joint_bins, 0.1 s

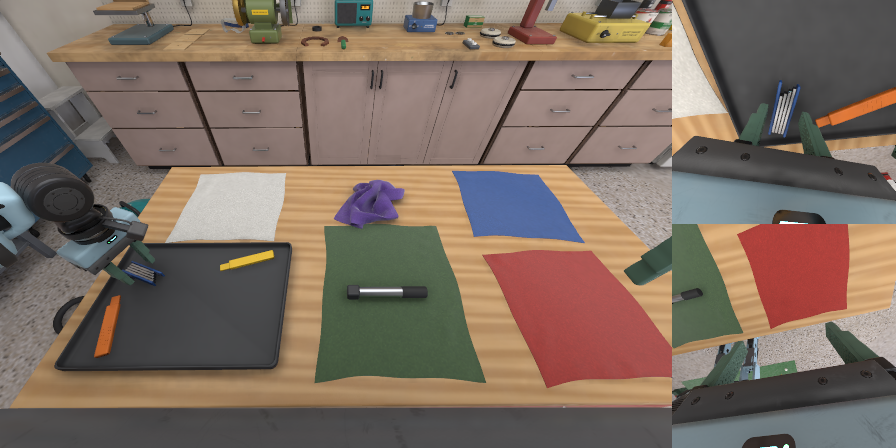R joints -3 93 48 128 107 -107 42, 323 -410 1098, 0 -1 -100, 0 -100 1, 110. L joints 98 71 -86 104 83 -82 -76, 454 410 895, 0 0 -100, -94 35 0, 44. Torso joints 446. Base. Head 0 49. Camera 169 0 1357, 66 0 -75, 0 -100 0

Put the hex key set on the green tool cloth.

128 128 128 128 128 128 128 255 127 128 128 127 127 130 128 102 128 128 128 128 128 128
